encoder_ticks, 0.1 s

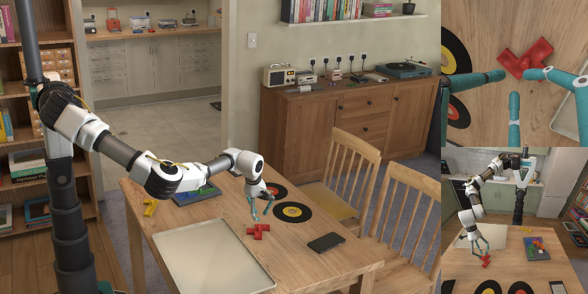R joints 52 44 -63 79 67 -63 -134, 701 -305 843, 29 21 -93, -92 33 -21, 28, tips 0 -20 199, 17 10 199, -18 10 199. Torso joints 457. Base. Camera -82 -1588 1802, 39 82 -41, 90 -43 0
2638,2553,1335,2942,2810,1336,523,28,0,-20,199,17,10,199,-18,10,199,457,0,0,2048

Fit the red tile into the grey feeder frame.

2631,2547,1332,2931,2806,1347,518,28,0,-21,199,17,10,199,-17,10,199,457,0,0,2048
